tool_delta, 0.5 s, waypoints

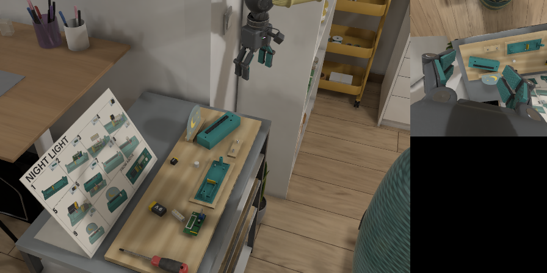R 155 712 1137, 0 100 0, -73 1 -68, 95. Camera 1026, 0 66 75, 100 0 0

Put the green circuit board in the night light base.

R544609544499500535491
